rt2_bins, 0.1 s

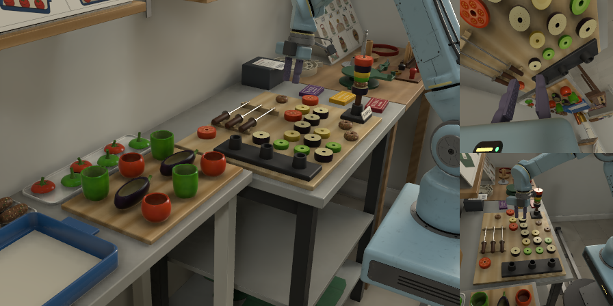R 520 -178 176, 0 23 -97, -88 45 11, 29. Camera -20 1098 636, 45 -78 -45, -86 -51 2

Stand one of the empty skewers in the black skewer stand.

0 142 130 117 133 121 147 153
